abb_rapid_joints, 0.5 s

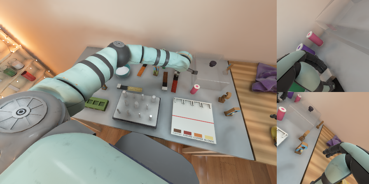R joints 10 65 6 140 85 -107 79, 391 -316 957, 0 0 -100, 100 0 0, 81, tips 13 -10 103, 18 89 104, 3 90 105. L joints 81 27 -84 68 64 -74 105, 629 53 820, 0 0 -100, -99 -17 0, 32, tips 13 -17 104, 18 -62 105, 4 -62 105. Torso joints 235. Base. Head 28 52. Camera 128 34 1344, 43 29 -86, 47 -88 -7
T_ROB_R: MoveAbsJ [10.0,65.1,5.6,140.5,85.4,-107.0,78.8], vmax, fine, tool0;
T_ROB_R: g_MoveTo 80.6;
T_ROB_R: Set_thumb [12.6,-10.3,103.3];
T_ROB_R: Set_index [17.8,89.0,104.3];
T_ROB_R: Set_middle [3.4,89.6,105.3];
T_ROB_L: MoveAbsJ [81.4,26.6,-84.0,68.2,64.5,-74.4,105.1], vmax, fine, tool0;
T_ROB_L: g_MoveTo 32.5;
T_ROB_L: Set_thumb [12.9,-16.7,104.4];
T_ROB_L: Set_index [17.7,-61.8,105.3];
T_ROB_L: Set_middle [3.5,-61.8,105.1];
Set_torso [234.7];
Set_base [0.0,0.0,0.0];
Set_head [28.1,52.1];

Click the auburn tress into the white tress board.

T_ROB_L: MoveAbsJ [81.4,26.6,-84.1,68.2,64.6,-74.5,104.9], vmax, fine, tool0;
T_ROB_L: g_MoveTo 19.6;
T_ROB_L: Set_thumb [13.0,-23.8,104.4];
T_ROB_L: Set_index [17.7,-54.5,105.3];
T_ROB_L: Set_middle [3.6,-54.5,105.2];
